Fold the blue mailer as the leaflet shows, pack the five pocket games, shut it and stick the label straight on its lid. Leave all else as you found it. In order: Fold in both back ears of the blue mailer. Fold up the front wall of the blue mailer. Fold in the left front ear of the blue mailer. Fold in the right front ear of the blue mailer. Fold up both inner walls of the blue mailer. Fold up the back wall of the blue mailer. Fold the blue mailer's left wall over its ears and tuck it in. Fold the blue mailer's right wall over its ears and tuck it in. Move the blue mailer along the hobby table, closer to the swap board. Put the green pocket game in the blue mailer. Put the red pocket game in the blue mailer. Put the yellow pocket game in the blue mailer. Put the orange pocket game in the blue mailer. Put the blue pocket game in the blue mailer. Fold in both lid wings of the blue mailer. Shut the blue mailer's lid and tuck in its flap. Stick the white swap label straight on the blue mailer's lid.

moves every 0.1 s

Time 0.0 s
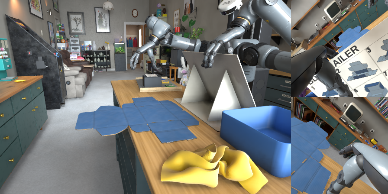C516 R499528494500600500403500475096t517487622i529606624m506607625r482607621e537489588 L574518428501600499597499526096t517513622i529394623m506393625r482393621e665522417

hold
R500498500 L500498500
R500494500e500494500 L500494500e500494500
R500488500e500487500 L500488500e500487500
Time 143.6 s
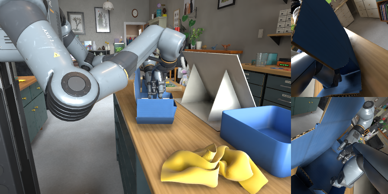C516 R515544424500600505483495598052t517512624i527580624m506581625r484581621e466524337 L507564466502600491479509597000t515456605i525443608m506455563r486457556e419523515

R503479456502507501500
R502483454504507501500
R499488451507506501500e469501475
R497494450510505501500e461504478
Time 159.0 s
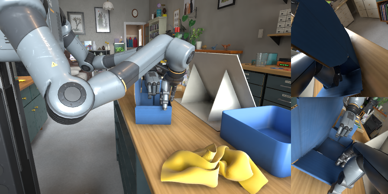C516 R520554418484599496507505600061t513486621i525561625m506566623r481614617e462529344 L507564466501600491479509597000t516456605i525442609m506455563r486457556e420523515

Rr501495504
R499503500502500499500r501493505
R499508499504500497500m500499500r501492504
R498512497504500496500r501493503
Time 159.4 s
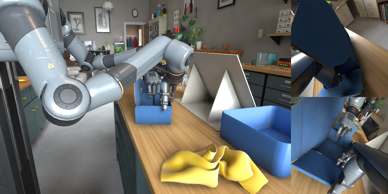C516 R520555419488599501507500600059t513486621i525561625m506563621r482609622e460530343 L507564466501600491479509597000t516456605i525442609m506455563r486457556e420523515

R498514495503500495500r500496501
R498517494501500496500i500501500r500499499
R499520493498500497500r499506496
R499522493497500498500i500502501r499507495
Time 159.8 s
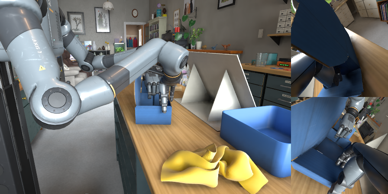C516 R520555419495600505507495600060t513486621i525562624m506563622r482610620e456531341 L507564466502600491479509597000t516456606i525442609m506455563r486457556e420523514

Ri500500502r499507495
Ri500497501r499507496
R500522493496499501500i500495501r500504499
Ri500496501r500499502
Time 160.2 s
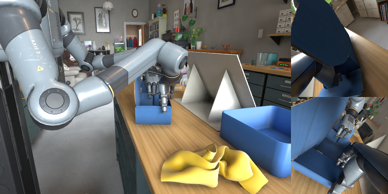C516 R520555419496600507507494600060t513486621i525561625m506564623r481617616e455531341 L507564466502600491479509597000t516456606i525442609m506455563r486457556e420523514

Rr501495503
Ri500498500r501495503
R500520494495500503500i500499499
R501514496495499507500i500502499r500496502
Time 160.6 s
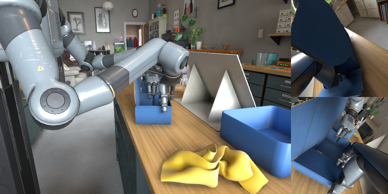C516 R520555418493600506507494600060t513486621i525562625m506564622r481613619e455531341 L507564466502600491479509597000t516456606i525442609m506455563r486457556e420523514

R501507497496499509500i500503499r501494503
R501500498498499510500i500502499r501493503
R500497499499499508500i500500499r501494502
Ri500499500r500496501
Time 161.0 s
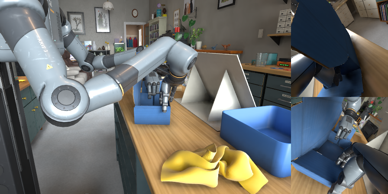C516 R520554418481598505506496600061t513486621i525563624m506564622r482607621e459530343 L507564466501600491479509597000t516456605i525442609m506455563r486457556e420523515

Ri500498501r500500499
R500500500500500500500r500505497
Rr499508496
Rt502518503r500502499
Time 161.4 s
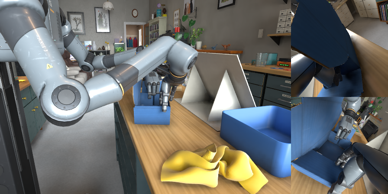C516 R520554418481598505506496600059t513487621i525562625m506564622r481612618e460530343 L507564466501600491480509597000t516456605i525442609m506455563r486457556e420523515

Rt502519503r501489502
Rt502518502r501487503
Rt503518498r501486503
Rt503517497r501485502
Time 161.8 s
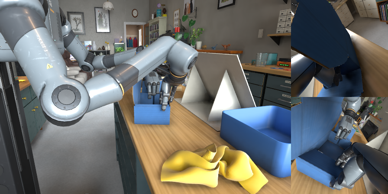C516 R520554418481598505506496600038t516508623i525562625m506564623r483599622e460530343 L507564466501600491480509597000t516456606i525442609m506455563r486457556e420523515

Rt503516495r501486501
Rt502515496r501491500
Rt502511499r500501499
Rt500503502r499511498
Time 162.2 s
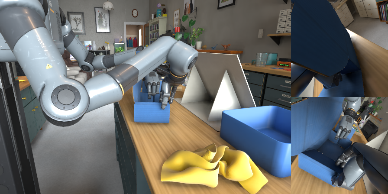C516 R520554418481598505506496600031t518516621i525561625m506565623r484590622e460530343 L507564466501600491480509597000t516456606i525442609m506455563r486457556e420523515

hold
hold
Rt498489501r500505500
Rt498487501r500502501
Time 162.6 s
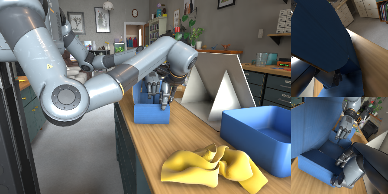C516 R520554418481598505506496600037t516510624i525561625m506564623r483601620e460530343 L507564467501600491479509597000t516456606i525442609m506455563r486457556e420523515

R499502501500501499500t498488500r500500501
R497506500500503497500t499497500r500497502
R496508500499503496500t501504500r500495501
R497509500499501496500t501506500r501494501
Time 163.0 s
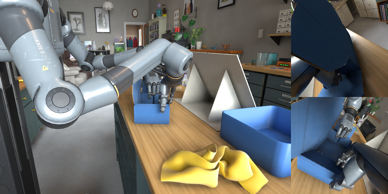C516 R519556418486599505509496600042t516505624i525561625m506564622r483599622e457531342 L507564467501600491479509597000t516456606i525442609m506455563r486457556e420523515

R499507500500500497500t501505500r500494499
Rr500497499
Rt500502500r500501498
R500501500t500504499r499505498
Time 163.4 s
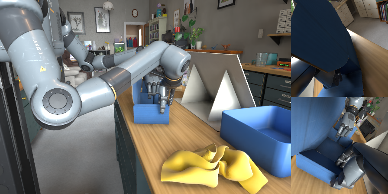C516 R519557418488599505509496599039t516507624i525561625m506564622r483596620e455531341 L507564467501600491479509597000t516456606i525442609m506455563r486457556e420523515

Rt501505499r499508499
Rt501505499r499508500
R500503500499500499500t501505500r500504501
R499506500499500497500r500500502
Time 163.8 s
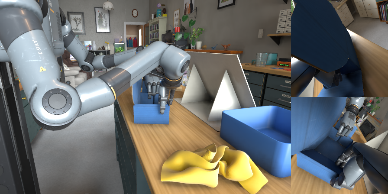C516 R519558418489599505509496600037t516510623i525562625m506564623r482604620e455531341 L507564467501600491480509597000t516456606i525442609m506455563r486457556e420523515

R499509499499500496500t500503501r501495503
R500510499499500497500
R500510499498500498500t499497501r500495499
R499509498498500498500t499495500i500500499r500500498
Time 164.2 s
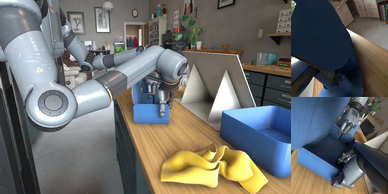C516 R519562418494600503509498600037t516510624i525562625m506564623r483599622e453532340 L507564467501600491479509597000t516456606i525442609m506455563r486457556e420523515

R499507497r500504497
R500504498500500499500t500499500r500502497
Rt500501500r500499498
Rt500502500r500496500
Ri500499501r501495503
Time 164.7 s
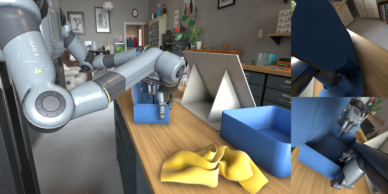C516 R518563417495600502509498600039t516508624i525562624m506564623r483600619e452532340 L507564467501600491479509597000t516456606i525442609m506455563r486457556e420523515

R500501498i500497501r501493504
R499503495499501500500i500496501r501493504
R499505493498501501500r501494503
R499505494i500497499r500499502
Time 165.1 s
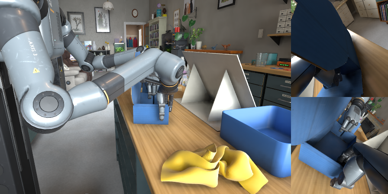C516 R518564416495600501510499599038t516508624i525561626m506564623r483594623e451532339 L507564467501600491479509597000t516456606i525442609m506455563r486457556e420523515

R500504495i500499499r499506499
Ri500504499r499511496
Ri500505499r499507496
hold
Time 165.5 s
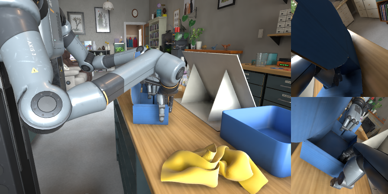C516 R518565414495600501510500599040t516509624i525565625m506564623r482602621e451532338 L507564467501600491479509597000t516456606i525442609m506455563r486457556e420523515

Ri500499499r500498500
Rt503517500i499492500m500498502
Rt504525500i499484494r500498501
Rt504527499i499484494m500488498
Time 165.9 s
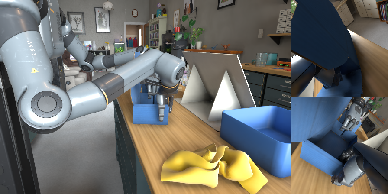C516 R518565414495600501510500599025t518521624i525562625m506564624r483600621e451532338 L507564466501600491480509597000t516456605i525442609m506455563r486457556e420523515

Rt504525497i499486494m500485492
Rt505530494
Rt505533491i499489496
Rt505533491m500491496
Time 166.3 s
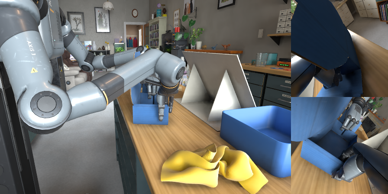C516 R518565414495600500510500599015t519527626i525558623m506559622r483600621e451532338 L507564466501600491480509597000t516456606i525442609m506455563r486457556e420523515

Rt505533490
Rt505533490i499489496
Rt505533489m500491495
Lt508480484
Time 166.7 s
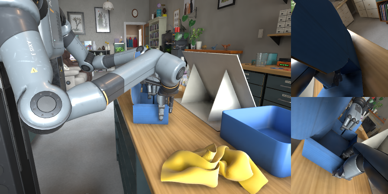C516 R518565413495600500510500599011t520532626i525559623m506559623r483600621e451532338 L507564466501600491480509597000t516456606i525442609m506455563r486457556e420523515

hold
hold
R500503503
R500505503
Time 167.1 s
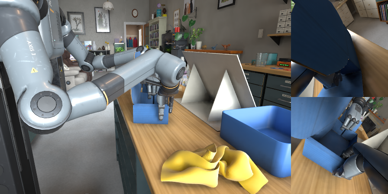C516 R518565414495600500510500600010t520533626i525559623m506560623r483600621e451532338 L507564466501600491480509597000t516456606i525442609m506455563r486457556e420523515

R500507503
R500509503
R500510503
R500509503
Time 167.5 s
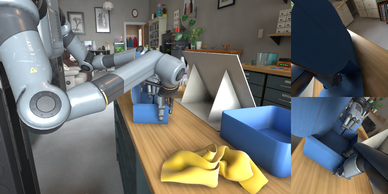C516 R518566413495600500510500600006t520534625i524557623m506558621r483600621e451532338 L507564466501600491480509597000t516456606i525442609m506455563r486457556e420523515

hold
hold
hold
hold
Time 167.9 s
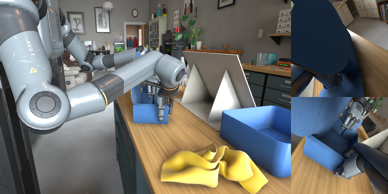C516 R518566413495600500510500599005t520535625i524556622m506557621r483600621e451532338 L507564466501600491480509597000t516456606i525442609m506455563r486457556e420523515

R500505504t501506498i500495498m500497498
R500501504t500499500i500500501m500500501
R500498503i500501500m500501500r500501500
R500492502t500501500i500502500m500502500r500502500e499501502
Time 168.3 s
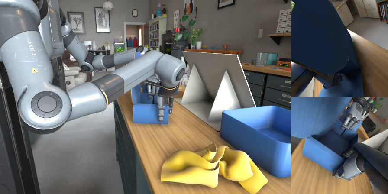C516 R518566414494600500510500600010t519530626i524557623m506557621r483600621e451532338 L507564467501600491479509597000t516456606i525442609m506455563r486457556e419523515

R500480501t501501500i500503500m500503500r500503500e502500502
R500469501t501500499i500503500m500503500r500504500
R501465500t500492498i501510501m500510502r499506500 L501503499
R499467499500500499500t498493497i501513501m500513502r500504500
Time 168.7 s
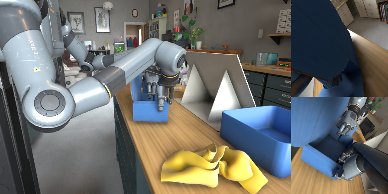C516 R518554414495600501510500599019t520527625i525562623m506563622r482605621e454531339 L507564467501600491479509597000t516456606i525442609m506455563r486457556e420523515

R488478499500500498500t497494497m500510502r500503500
R477491499500501498500t498500499i500503501m500503502 L500502499
R472497499500501497500t499502500i500498501m500498501r500499500
R474498500499500497500i500496500m500496500r500497500
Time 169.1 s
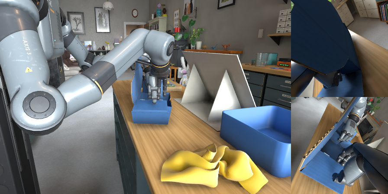C516 R510548414499600501511499599031t517523623i526571625m506571625r482607621e448532335 L507564466501600491479509597000t516456606i525442609m506455563r486457556e420523515

R484499500m500497500r500495500 L500502500
R495500500i500498500r500495500
Rr500496500 L500502500
Rr500496500
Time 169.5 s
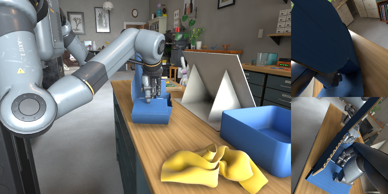C516 R506547414500600500511500599027t517525623i525568625m506568625r483601621e446532334 L507564466501600491480509597000t516456606i525442609m506455563r486457556e420523515

R500500500r500496500
R500498500r500495500
R500489500r500496500
R501480499501500500500r500496500e505500503
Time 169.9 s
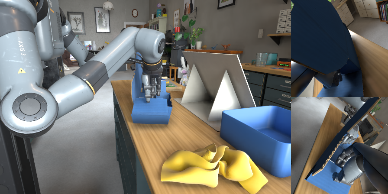C516 R506547414500600500511500599027t517525623i525568625m506568625r483597621e447532334 L507564466501600491479509597000t516456606i525442609m506455563r486457556e420523515

R505484495508501499500r500496500
R508494491515502498500r500495500
R510499488518502498500r500495500
R510501487518502498500r500495500
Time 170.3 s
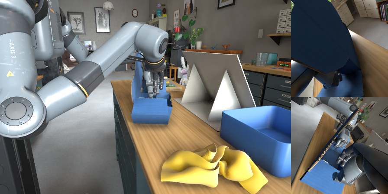C516 R509541411503598519513481597027t517525623i525568625m506568625r483591621e440533333 L507564466501600491479509597000t516456606i525442609m506455563r486457556e420523515

R510503488518502497500r500496500
R509505488518502497500r500496500
R509507487518502497500r500496500
R508509485518501497500r500495500
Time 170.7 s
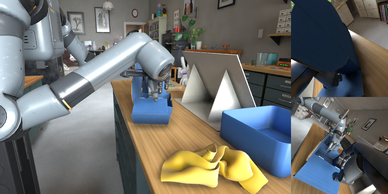C516 R513542407508589545514455588027t517525623i525568625m506568625r484586621e429536335 L507564466501600491479509597000t516456606i525442609m506455563r486457556e420523515

R507511485518501497500r500495500e484506512
R507513485518502498500r500495500e487506515
R507514486518502498500r500495500
R507513486516501497500r500495500
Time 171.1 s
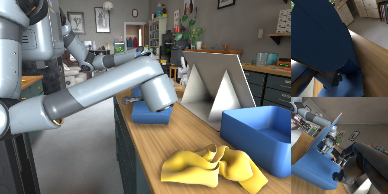C516 R516546401512575565513434574027t517525623i525568625m506568625r484580621e423538340 L507564466501600491479509597000t516456606i525442609m506455563r486457556e420523515

R504508491510501498500r500496500
Rr500496500
Rr500496500
Rr500495500
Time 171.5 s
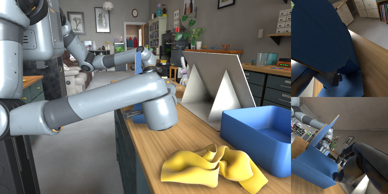C516 R517549399514566574512425565027t517525623i525568625m506568625r485575621e423538342 L507564466501600491479509597000t516456606i525442609m506455563r486457556e420523515

Rt498490500i499494500m500493500r499509500
Rt496481500r498517501
Rt497483500r498517501
Rr498517499
